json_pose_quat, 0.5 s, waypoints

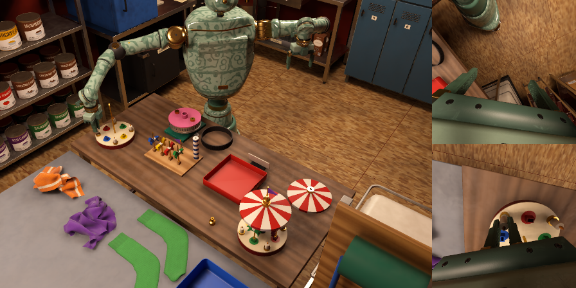R 304 -708 74, -1 -1 -100, -90 43 0, 17. L 327 357 342, 0 0 -100, 0 100 0, 110. Base. Camera 1998 -425 1352, -74 15 -65, 20 98 1
{"right": {"position": [0.304, -0.708, 0.074], "rotation": [0.004, 0.533, -0.846, 0.001], "gripper": 0.017}, "left": {"position": [0.327, 0.357, 0.342], "rotation": [0.000, 0.000, -1.000, 0.000], "gripper": 0.110}, "base": [0.000, 0.000, 0.000]}

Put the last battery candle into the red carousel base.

{"right": {"position": [0.304, -0.706, 0.061], "rotation": [0.002, 0.531, -0.847, 0.001], "gripper": 0.000}, "left": {"position": [0.327, 0.358, 0.341]}, "base": [-0.001, 0.000, -0.001]}
